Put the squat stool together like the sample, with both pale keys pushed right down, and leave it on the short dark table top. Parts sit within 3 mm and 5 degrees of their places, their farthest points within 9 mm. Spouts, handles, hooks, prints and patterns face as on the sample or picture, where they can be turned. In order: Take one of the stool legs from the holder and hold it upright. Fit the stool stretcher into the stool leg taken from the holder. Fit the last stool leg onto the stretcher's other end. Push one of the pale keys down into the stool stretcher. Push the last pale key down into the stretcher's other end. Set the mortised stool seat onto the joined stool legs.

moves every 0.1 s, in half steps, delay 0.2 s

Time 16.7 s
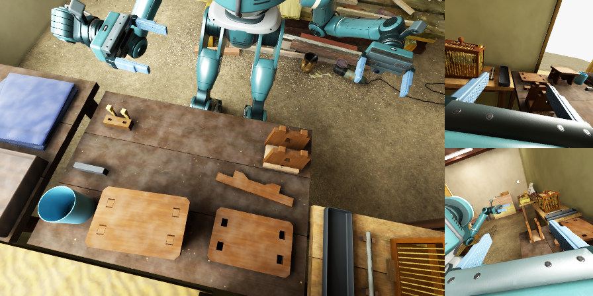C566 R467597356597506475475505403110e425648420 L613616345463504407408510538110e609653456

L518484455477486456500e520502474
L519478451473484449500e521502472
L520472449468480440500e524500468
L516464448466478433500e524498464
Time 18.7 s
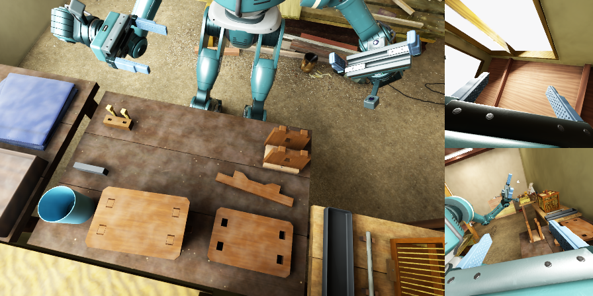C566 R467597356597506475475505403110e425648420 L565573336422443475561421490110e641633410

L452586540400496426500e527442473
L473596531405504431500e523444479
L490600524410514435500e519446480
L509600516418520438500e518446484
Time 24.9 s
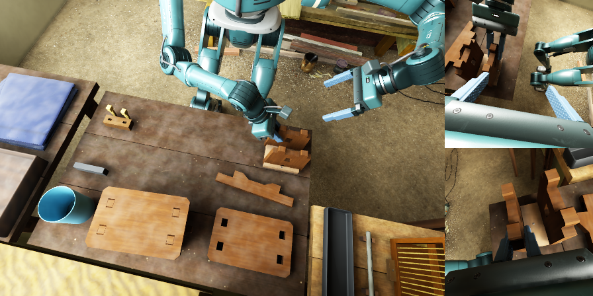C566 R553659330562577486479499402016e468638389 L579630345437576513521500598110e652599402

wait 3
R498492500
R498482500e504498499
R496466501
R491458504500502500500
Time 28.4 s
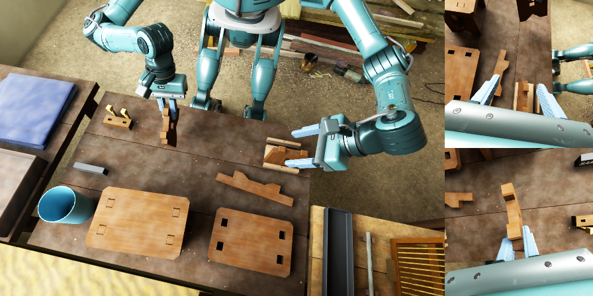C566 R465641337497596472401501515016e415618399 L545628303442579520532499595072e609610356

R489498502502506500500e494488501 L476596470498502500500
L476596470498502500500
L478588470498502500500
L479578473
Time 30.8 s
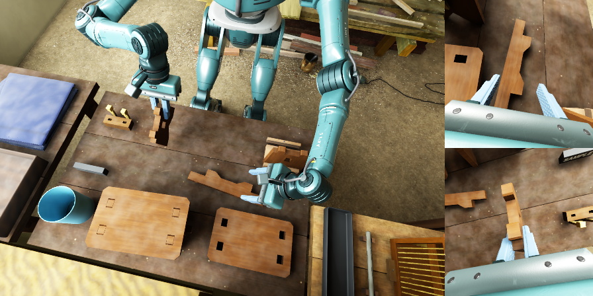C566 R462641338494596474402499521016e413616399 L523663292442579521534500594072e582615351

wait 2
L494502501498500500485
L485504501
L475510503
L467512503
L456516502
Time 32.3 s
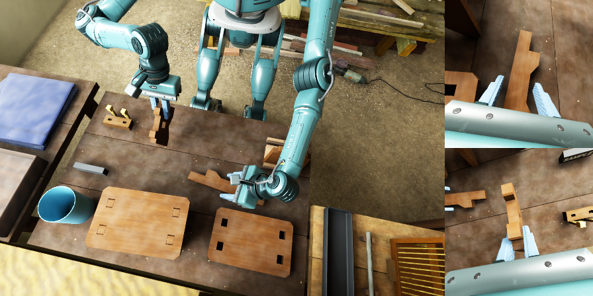C566 R462641338494596474402499521016e413616399 L507672294441578520534501594057e564613352

hold
L502500498500500500460
L500500500500500500460
L498500500500500500460
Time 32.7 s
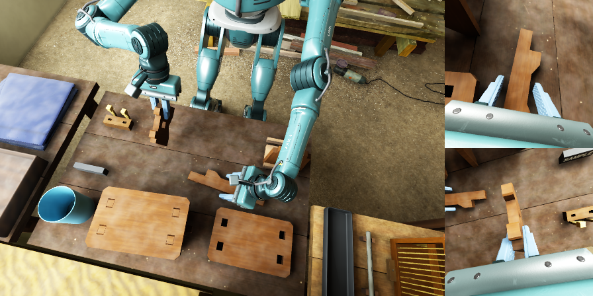C566 R462641338494596474402499521016e413616399 L507673293441578520534502594057e562613352

L502502500500500500460
L500500500500500500463
hold
hold
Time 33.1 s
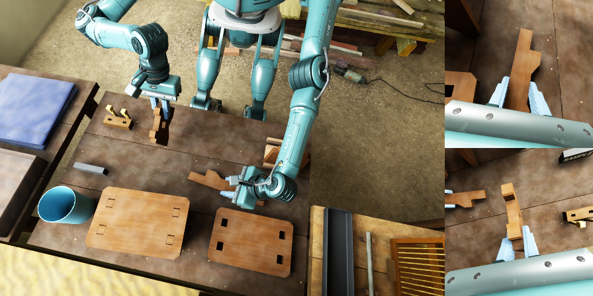C566 R462641337494596474402499521016e413616399 L507673293441578520534501594037e562612352

hold
L500492500
L500482500498500502500
L500466500496500501500
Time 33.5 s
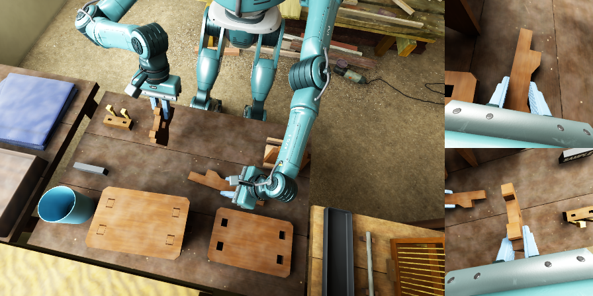C566 R462641338494596474402499521016e413616399 L507673293441578520534501594036e563613352

L497454503491498502500
L493452511485498505500
L489456520478498507500
L485462529473498510500
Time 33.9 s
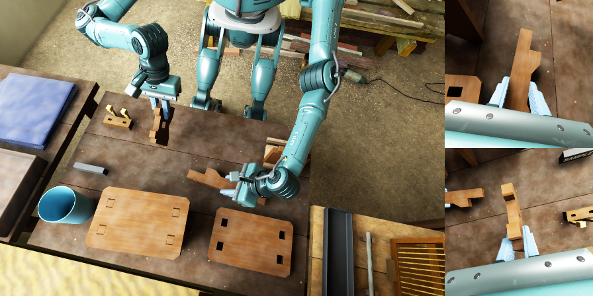C566 R462641337494596474402499521016e413616399 L507665294441579515533507594036e577618352

L482466535467498511500e570538524
L481466537465498511500e561534528
L481464539464498512500
L483466539466498513500
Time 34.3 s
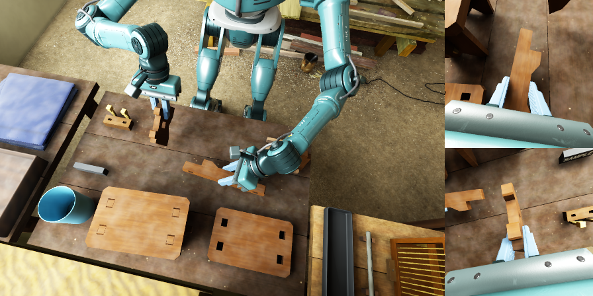C566 R462641337494596474402499521016e413615399 L504657300435576496530530591036e592626357

L485470540467496511500
R502498500 L490474537465496511500
R504500499e494488499 L494480536465498511500
R511502498499502496500e494488499 L499486533465498511500
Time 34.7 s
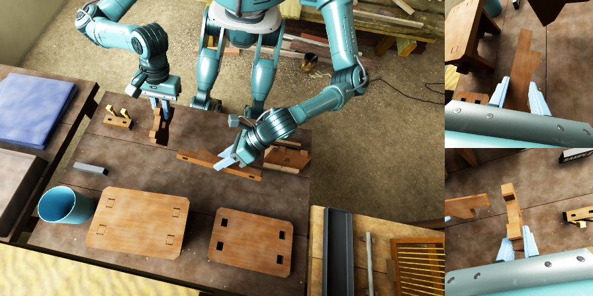C566 R462641337494596474402499521016e413615399 L501650308430567475523554581036e603630363

R515502497498504491500e498494500 L501488533465498511500
R519504498498504489500e502500498 L501486533465496511500
R521504497498506489500 L501486533465496511500
R521506497498506489500 L503488531467496511500
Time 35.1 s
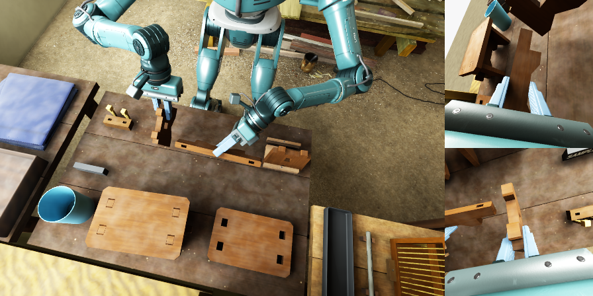C566 R464642337497596474403503523016e413614399 L501647315426552457517575563036e609636371

R519504496498504491500 L504488528471498510500
R513502497499502494500 L502490519478498507500
R509500498499502496500 L501494513485498505500
hold
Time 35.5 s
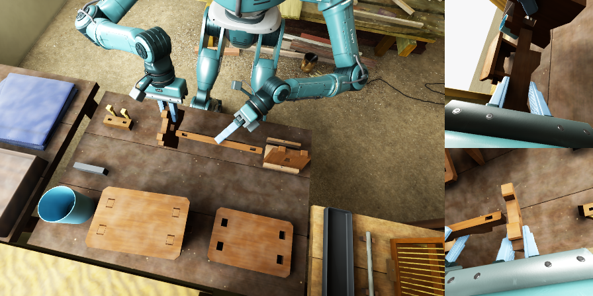C566 R468643336503596473404510526016e414616398 L502645322425535445509589545036e612644380

L500498502
hold
hold
hold
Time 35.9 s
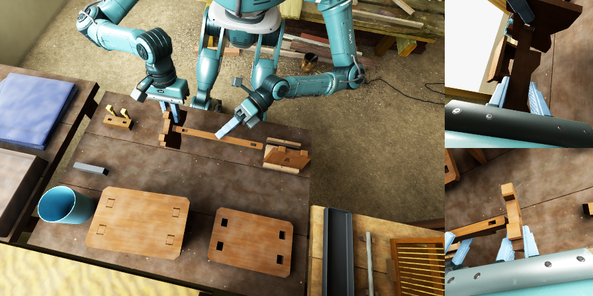C566 R469644336504596473404512527016e414616398 L502644323425532443507591541036e612645381

R504498499
R509498498
R511496496
R509496496
R505494497
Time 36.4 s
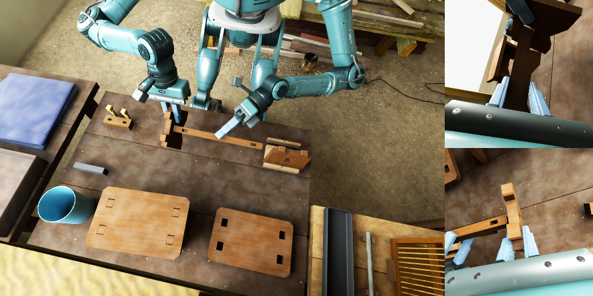C566 R471644336504596473404512527016e415616397 L502644323425532443507591541036e612645381

R503492497
R501490496
R503492497
R507492497500500502500
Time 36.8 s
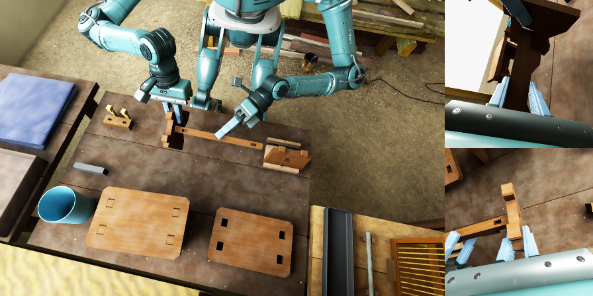C566 R471642335504596473404511527016e416616396 L502644323425531442507591541036e612645381

R511494496499498504500
R513496497498494508500
R515498499500494510500e510482484
R516500500501492513500e513478480
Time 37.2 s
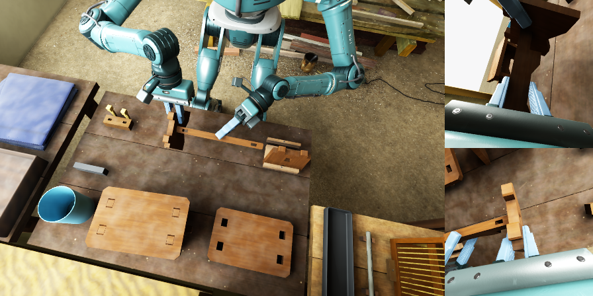C566 R473642334500596474404507525016e418615394 L502644323425531442506591541036e612645382

R515502499501492513500e515482481
R510502500e507488489
R506498501500498502500
hold
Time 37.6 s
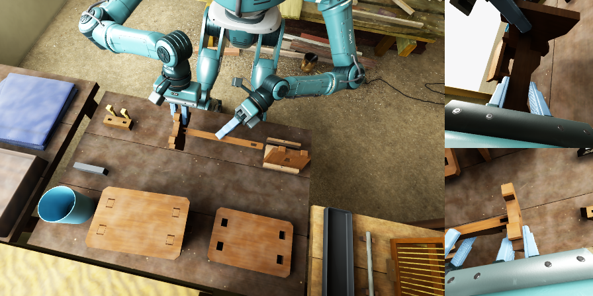C566 R475643334493596475402499522016e420611390 L502645323425532442507591541036e612645381

hold
R506498499
R513500499500498498500
R523498497
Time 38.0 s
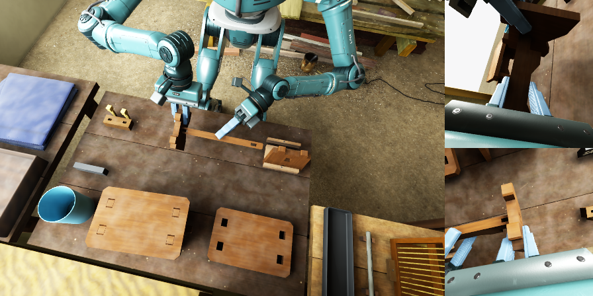C566 R475643334493596475402499522016e421611390 L502644323425532443507591541036e612645381

R530498494e516490485
R532498495e514482485
R530498494498498498500e513484487
R528498496e513492489
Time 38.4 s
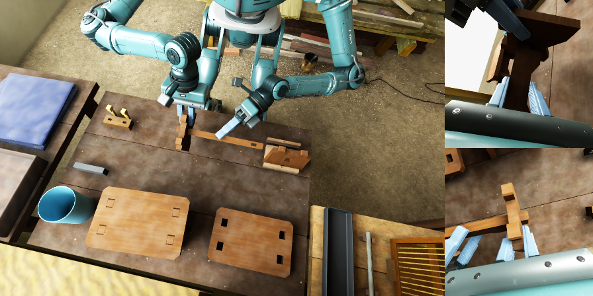C566 R480643333493597475402499521016e424609387 L502644323425532443507591541036e612645381

R521498497
R515500497
R515498499
hold
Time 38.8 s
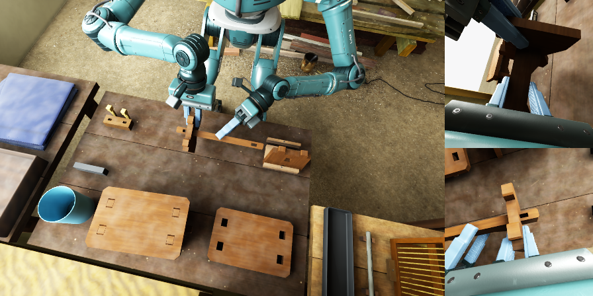C566 R484643332493597475402498521016e426608385 L503645323425532442508591541036e612645381

L491498502
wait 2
R508498502
R506498501500498498500 L494498501
R504498501 L496498501500500500500
R502498500500500500500 L498500500
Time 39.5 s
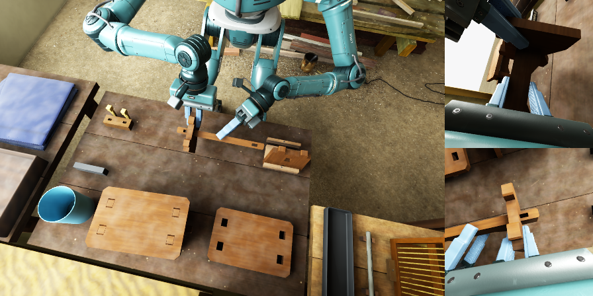C566 R484643332492597475402497521016e427607385 L503645323425532442508591541036e612645381

L500500500
L500500500500500500521
L500500500
hold
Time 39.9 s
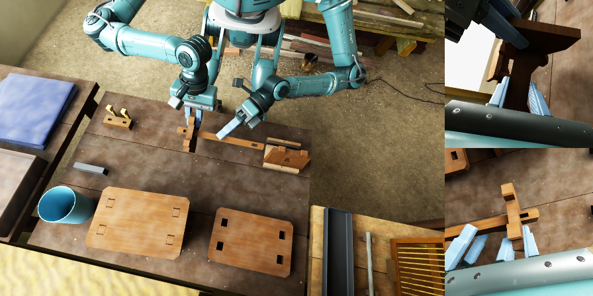C566 R484643332492597476402497521016e427607385 L503645323425532442508591540042e612644381

hold
L502500500
L507498506
L516494512
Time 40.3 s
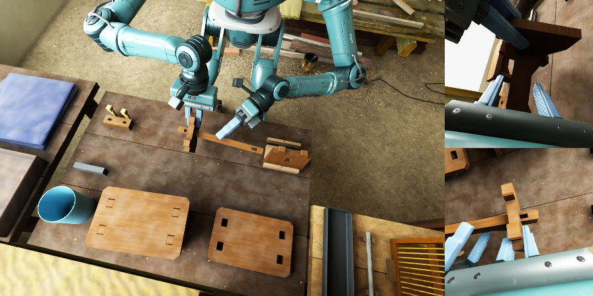C566 R484643332492597476402497521016e427607385 L503645323425532442508591540057e612644381

L529488519
L542484524502500498492
L551480520511500498500
L555482512517500498500
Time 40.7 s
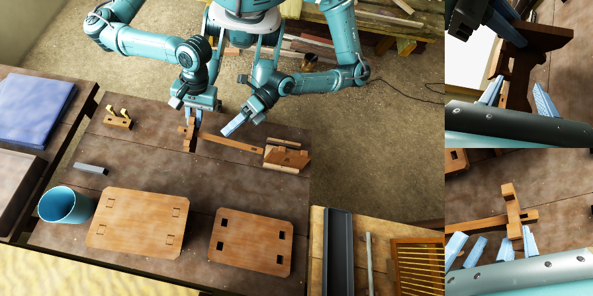C566 R484643332492597476402497521016e427607385 L509642327425533443509591541052e619642384

R500498500 L560486499524500495500
L562490489530500494500
R498498502496500499500 L561490485534500495500
R498500502494500499500 L561490485536500494500
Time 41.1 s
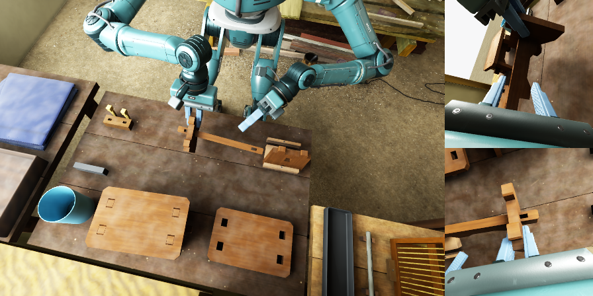C566 R484643332492597476402497521016e427607385 L522639327426545449511582556049e631630383

R495504503490500500500 L561488485534500493500
R493506503484500500500 L560488487534500493500
R491508504479500501500 L562488487536500494500
R488510506479500501500 L562488487536500496500
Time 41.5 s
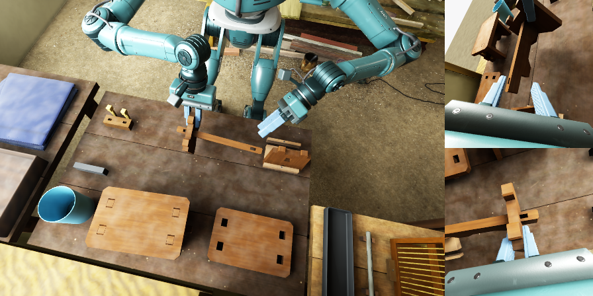C566 R483645332492594468402499521016e424609387 L535637324429559463515564575049e638617382

R488508506477500501500 L560488487534500495500
R488508506477500503500 L560488487534500493500
R488510506477500503500 L563494483534500493500
R490508506477500501500 L564504480534500493500
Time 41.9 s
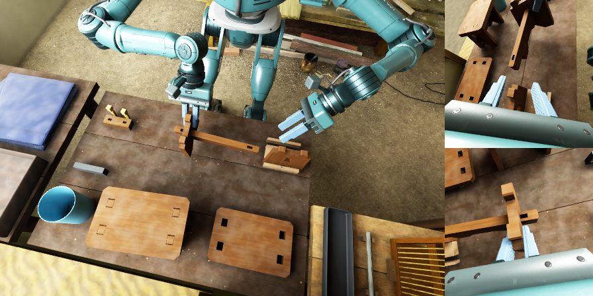C566 R481647334490588453402500521016e419611391 L549634321431570480517542589049e640611382

R490508506480500500500 L568516472534500493500
R491506504482500500500 L567526466534500495500
R493506503487500501500 L564532463530500494500
R495502503491500502500 L559534464526500494500
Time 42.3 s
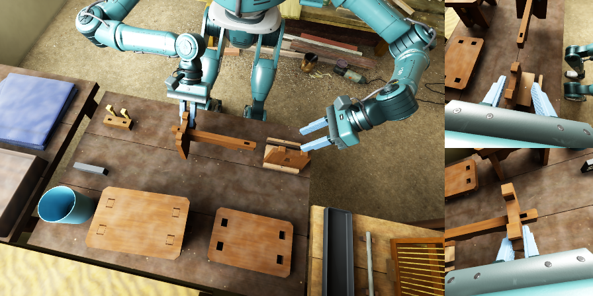C566 R478650335489580440402503521016e415614396 L563637315434575500518517597049e637611378

R498498502494500501500 L545526473519500496500
L526516483511500498500
L512508492505500497500
hold
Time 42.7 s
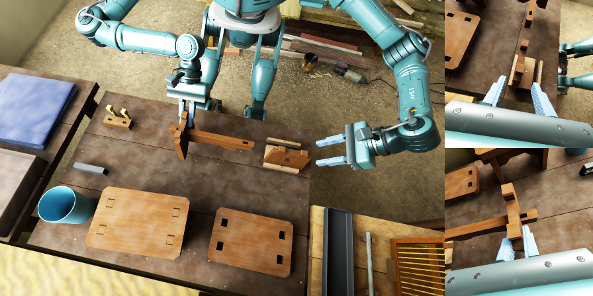C566 R478650335488577437402502521016e415615397 L573643308436576512519501598049e632612373

hold
hold
hold
L498504502500500500490
L491508502
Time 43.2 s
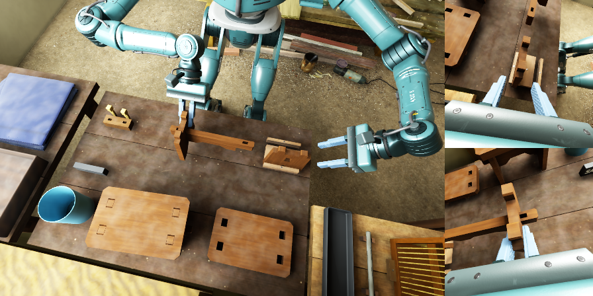C566 R478650335488577437402502521016e415615397 L573643308436576512519501598049e632612372

L483518504500500502500
L478526505500500502495
L472534506
L468538507
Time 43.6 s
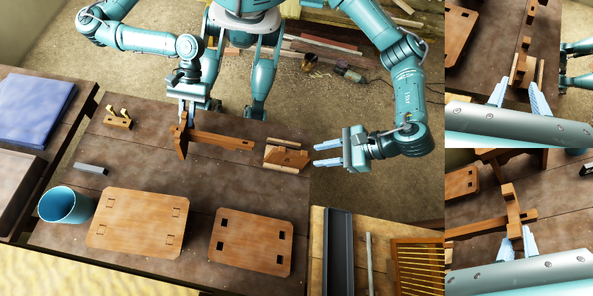C566 R478650335488577437402502521016e415615397 L570646309436576512519501598035e631614373

L468536505
L472532506
L483524504
L489514504
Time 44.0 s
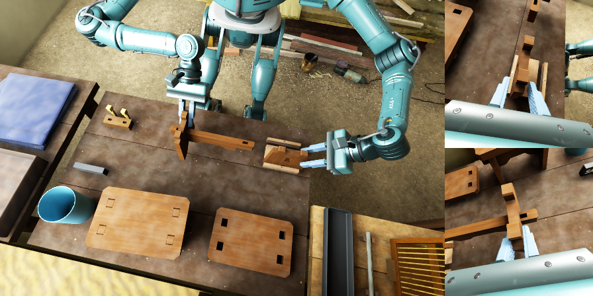C566 R478650335488577437402502521016e415615397 L563654310436576512519501598035e629617372

L496506501
hold
hold
L500500500498500500465
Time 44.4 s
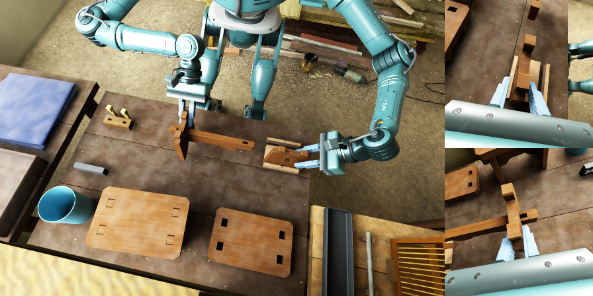C566 R478650335488577437402502521016e415615397 L562656311436576512519501598035e629618372

hold
hold
hold
hold
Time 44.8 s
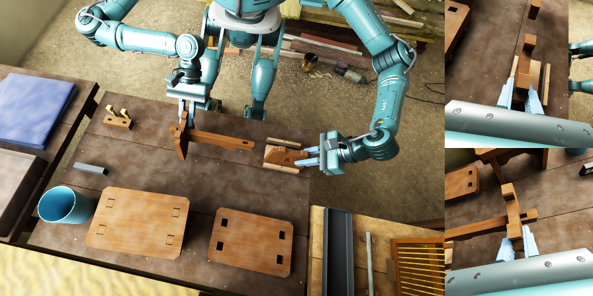C566 R478650335488577437402502521016e415615397 L562656310436576511519502598016e629618373

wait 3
L500490500
L500480500
L498466502500496502500
L496458501502492502500
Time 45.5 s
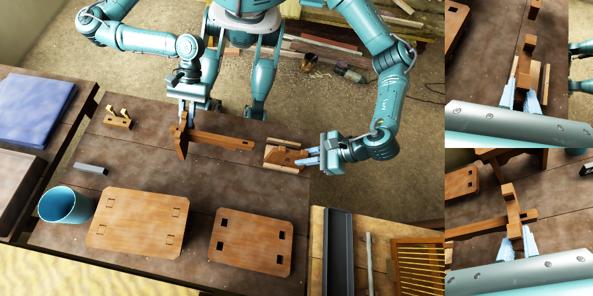C566 R478650335488577437402502521016e415615397 L562654311436576511519502598016e629618372

L489460502502486502500
L485464505502474502500
L479480503501466504500
L475498509503464505500
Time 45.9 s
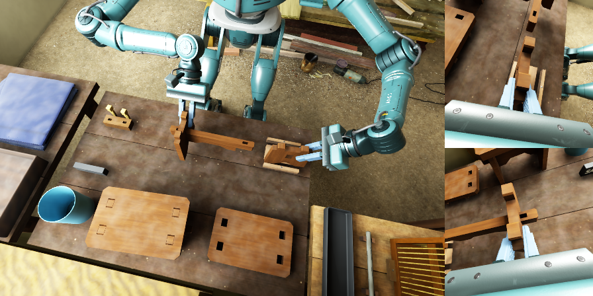C566 R478650335488577437402502521016e415615397 L560647311435576505509501600016e632615374

L475500509503464503500
L475498509503464503500
L475498509503464505500
L477500511503464505500
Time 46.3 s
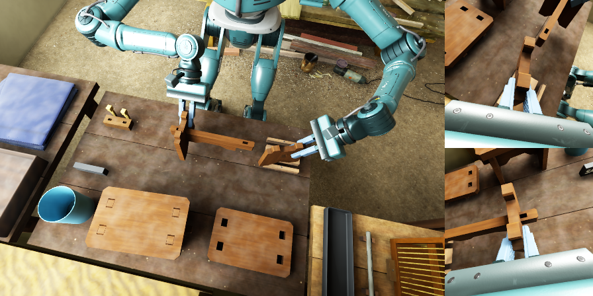C566 R478650335488577437402502521016e415615397 L554647313434574489482498598016e636615378

L475498511503462503500
L477498509503462503500
L477498509503464505500
L477500511503464505500
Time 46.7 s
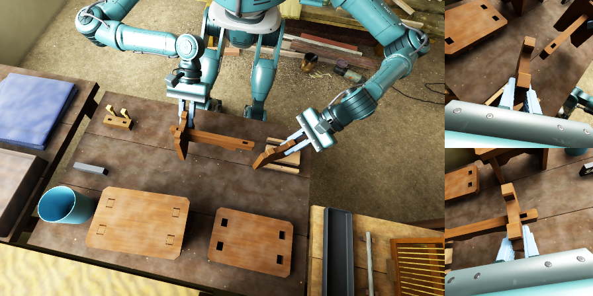C566 R478650335488577437402502521016e415615397 L549647315438573473455495589016e638614381

L475500511503464505500e493502494
L477498509503462503500
L479498510503462503500
L479500512503462505500
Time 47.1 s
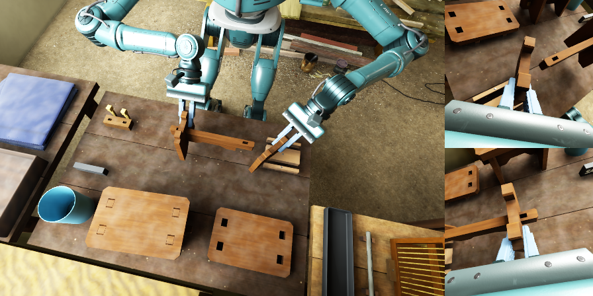C566 R478650335488577437402502521016e415615397 L544648317446573458432491573016e637615380

L477500511503464505500
L479498510503464503500
L479498510503462503500
L479500512501462504500
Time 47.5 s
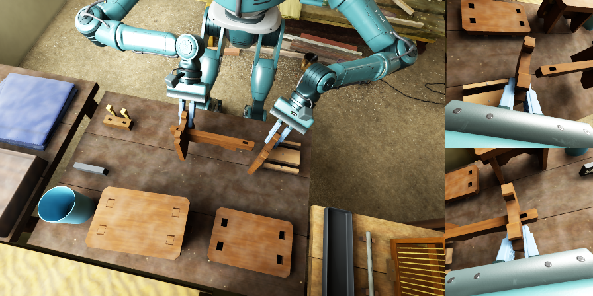C566 R478650335488577437402502521016e415615397 L539648319458573447415488551016e631622377

L481500512502466502500
L483498513502470502500
L486496507502478502500
L493500505502486502500
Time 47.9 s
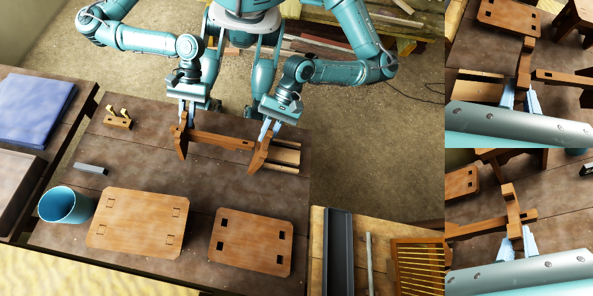C566 R478650335488577437402502521016e415615397 L535648322471574439405485527016e621629373

L497500503
hold
L500498500498500500500
L500498500
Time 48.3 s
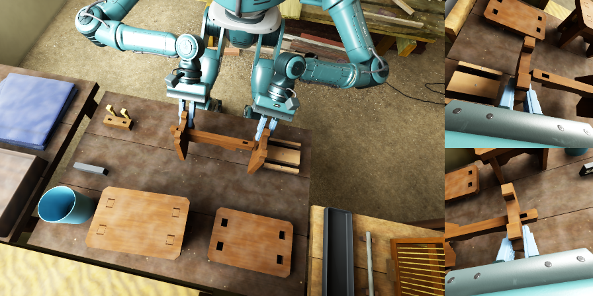C566 R478650335488577437402502521016e415615397 L534648323475574438403484521016e618630372

hold
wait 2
L494498501494500501500
L489500502489500504500
L487500503
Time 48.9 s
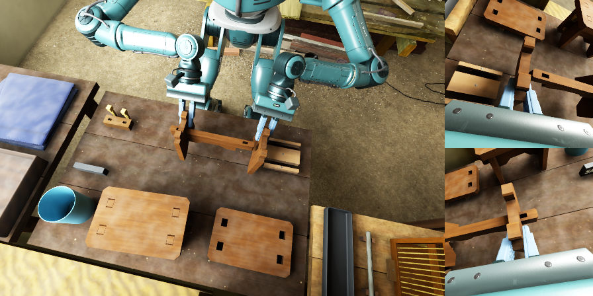C566 R478650335488577437402502521016e415615397 L534648322475574437403485521016e618631372

L489496502
L493494503
L498492502
L498490502
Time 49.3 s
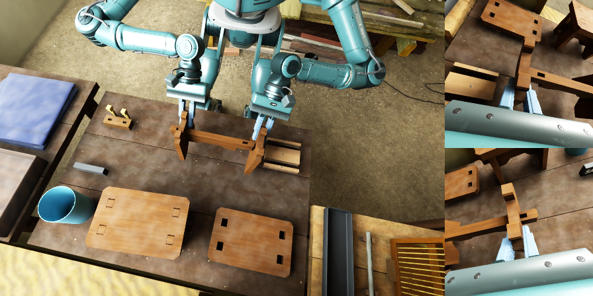C566 R478650335488577437402502521016e415615397 L532648323474571434404484521016e617632372

L496488501
L493492503498500498500
L491496502497500495500
L489500504496500491500
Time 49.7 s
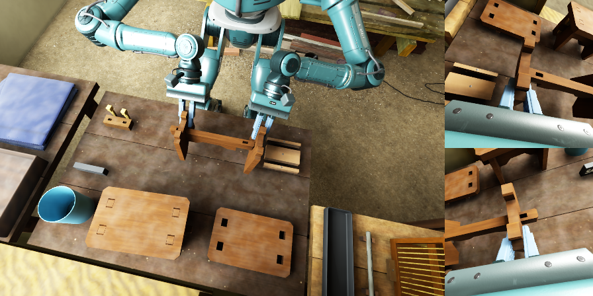C566 R478650335489577437402503521016e414615397 L531647323474571434403485521016e615632371

L487502505496502489500
L485502503497502487500e476492480
L487504503497502487500e476486478
L491502504498502491500e485490484
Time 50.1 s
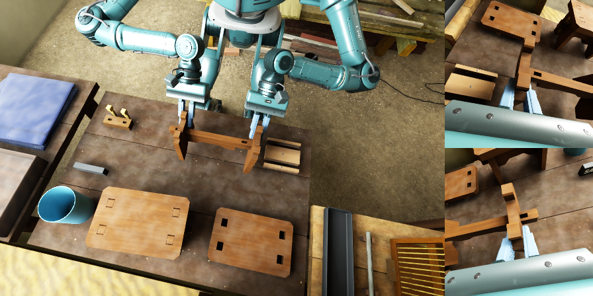C566 R477650335488577438402502521016e415615397 L529647323480571433402493521016e610632367

hold
hold
L498500502
hold
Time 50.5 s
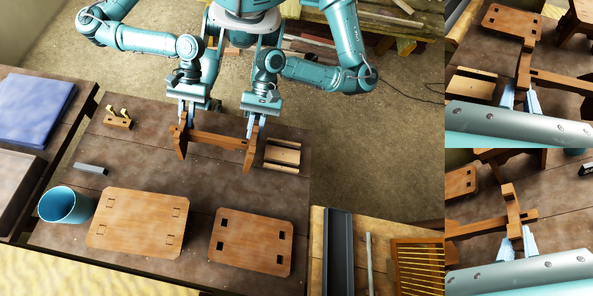C566 R477650335488577438402502521016e415615397 L528648324484572432402498521016e608631365

R506496499 L495500503
R511496498 L491500504e497490493
R517496498496498499500 L485500505500502500500e493484486
R519496496496498501500 L483500504500504500500e490486488
R521496497498498502500 L482500506e490486488
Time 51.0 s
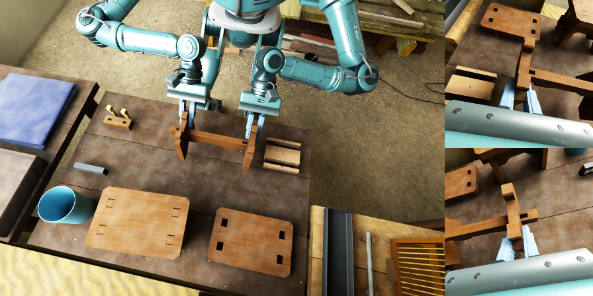C566 R479650335487577437402501521016e416615396 L526648324485572432402499521016e607629364

R521496497 L482498506500504500500e489486487
R519496498 L483498504e490488488
R515496497 L485498505e492490490
L489498504e495494495
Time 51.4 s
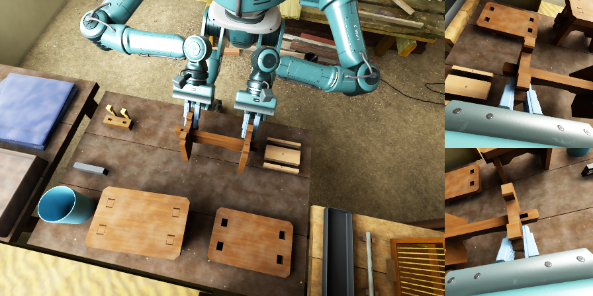C566 R482650334486577437402500521016e419615393 L523648325484572433403500522016e605626361

R513496499 L491500504e496498499
R511502498 L491504504
R510508500498496498500 L493510505
R508516502 L493518505
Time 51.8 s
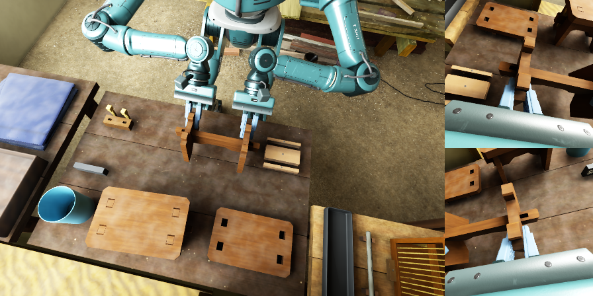C566 R482651334485576437402499522016e420616393 L523648325486572432402501521016e604625360

R506520501 L495522503499502504500
R504522501498498498500 L498520502
R504520501 L498518502
R502516500 L500516502
